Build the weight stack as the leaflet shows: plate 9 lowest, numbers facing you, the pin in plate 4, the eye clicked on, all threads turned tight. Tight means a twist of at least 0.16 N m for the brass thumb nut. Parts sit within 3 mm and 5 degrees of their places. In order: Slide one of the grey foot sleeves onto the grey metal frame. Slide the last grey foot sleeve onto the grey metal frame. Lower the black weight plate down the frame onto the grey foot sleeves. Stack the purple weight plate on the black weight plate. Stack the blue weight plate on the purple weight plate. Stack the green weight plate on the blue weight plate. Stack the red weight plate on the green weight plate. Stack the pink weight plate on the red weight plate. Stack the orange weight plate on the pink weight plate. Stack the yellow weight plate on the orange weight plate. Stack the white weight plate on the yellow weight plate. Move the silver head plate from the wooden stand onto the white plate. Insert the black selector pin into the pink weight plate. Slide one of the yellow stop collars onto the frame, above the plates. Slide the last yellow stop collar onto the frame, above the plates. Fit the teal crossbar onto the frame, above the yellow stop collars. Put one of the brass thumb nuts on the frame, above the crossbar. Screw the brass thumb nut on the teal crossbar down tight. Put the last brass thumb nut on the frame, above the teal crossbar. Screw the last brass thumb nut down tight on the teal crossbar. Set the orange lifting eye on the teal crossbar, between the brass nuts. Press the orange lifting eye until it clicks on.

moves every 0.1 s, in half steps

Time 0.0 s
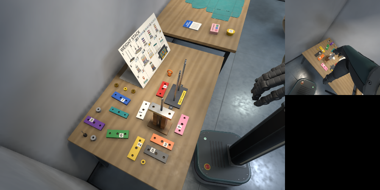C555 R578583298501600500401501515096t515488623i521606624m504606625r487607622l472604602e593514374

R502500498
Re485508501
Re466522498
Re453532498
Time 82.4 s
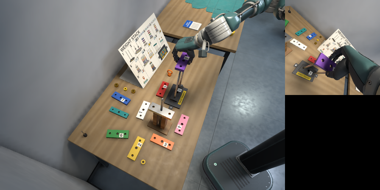C555 R543641394505599512411499545038t515511624i524564626m506564626r491541557l479538554e633586423

R503504497502502498500
R503506495
R503506495502500498500
R503506497
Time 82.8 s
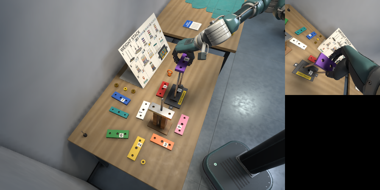C555 R543643394506599513411499546038t515511624i524564626m506564626r491541557l479538554e632586423

R503506497
R502506498
R502506498
R502504498
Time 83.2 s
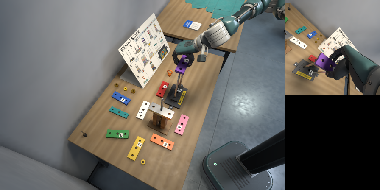C555 R543646394506599513411499546038t515511624i524564626m506564626r491541557l479538554e632586423

R501504496
R501504496
R502500498
hold
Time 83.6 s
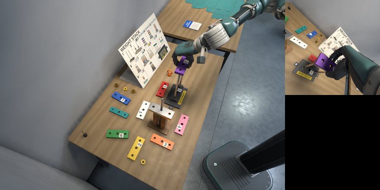C555 R543647394506599513411499546038t515511624i524564626m506564626r491541557l479538554e631586423

hold
hold
R500510498
R500530498
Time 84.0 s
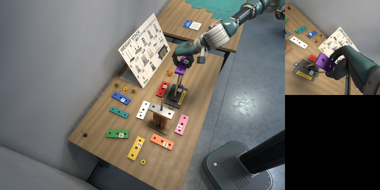C555 R543648394506599513411499546038t515511624i524564626m506564626r491541557l479538554e631585423

R502558498
R502580498e478508499
R501592496
R501594496
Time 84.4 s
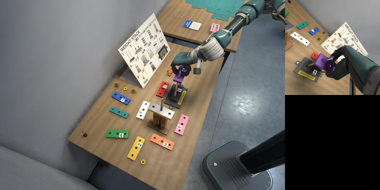C555 R543664394506599513411499546038t514510624i524563626m506563626r491541557l479538554e626586422

R503598497
R500602498
R500596498
R503590497
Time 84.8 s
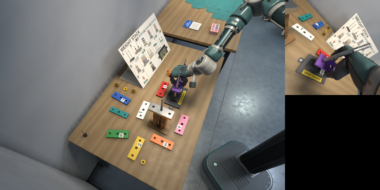C555 R544686394506599513411499546038t514511624i524563626m506564626r491541557l479538554e613587420

R502580498e423510477
R500564498
R501542496
R503530497
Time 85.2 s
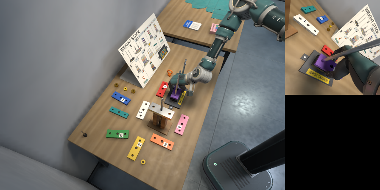C555 R544701394506599514411499546038t514511624i524563626m506564626r491541557l479538554e600589415

hold
R500500498
hold
hold
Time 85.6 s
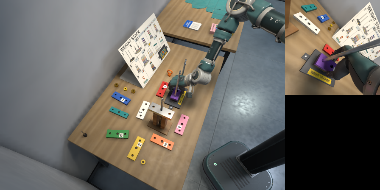C555 R544703394506599513411499546038t514511624i524563626m506564626r491541557l479538554e599590414

Rt502488500i500507500m501507500l500499500
R502496498t504484500i500506500m501506499
Rt506484499i500506499m501506498
R502500498t501488499i500507500m499507500
